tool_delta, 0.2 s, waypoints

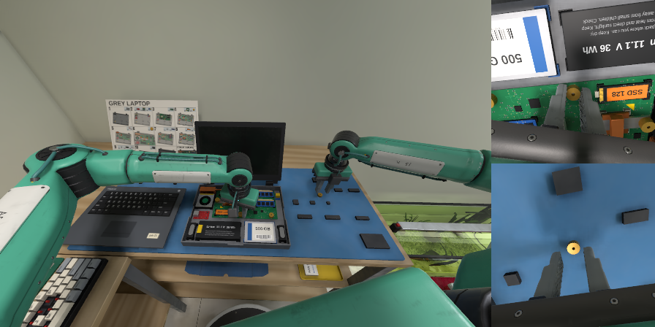R 296 495 407, 0 100 0, 100 0 -3, 27. L -18 509 315, 1 100 0, -95 1 32, 17. Base. Camera 1341, 0 66 75, 100 0 0

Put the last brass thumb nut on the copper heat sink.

R500500500 L500499500500500522483 B500500500
